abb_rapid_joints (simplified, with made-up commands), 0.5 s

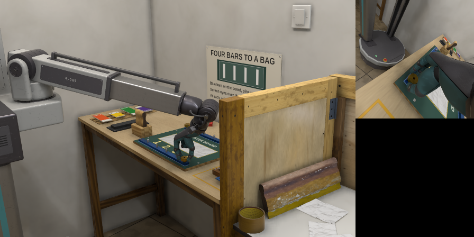R joints 49 77 248 15 -111 -155, 463 -438 42, 0 0 -100, -29 96 0, 26, tips 15 26 122, 24 66 123, 6 67 124, -9 31 78, -18 32 70. Torso joints 704. Base. Camera -359 -1633 645, 53 79 -29, 82 -57 -4
MoveAbsJ [49.5,77.1,247.8,14.7,-111.2,-155.1], v10, fine, tool0;
g_MoveTo 25.8;
Set_thumb [15.0,25.6,122.2];
Set_index [24.1,66.0,122.7];
Set_middle [6.5,66.8,123.7];
Set_ring [-8.7,31.3,78.4];
Set_little [-18.3,32.2,70.0];
Set_torso [704.4];
Set_base [0.0,0.0,0.0];

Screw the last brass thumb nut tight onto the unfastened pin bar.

MoveAbsJ [55.4,76.0,198.3,32.5,-94.2,-119.5], v400, fine, tool0;
g_MoveTo 9.5;
Set_thumb [15.5,33.8,120.1];
Set_index [23.3,61.6,122.4];
Set_middle [6.0,61.1,121.8];
Set_ring [-8.7,30.7,76.8];
Set_little [-17.6,32.3,69.1];
Set_base [-0.1,0.0,0.0];
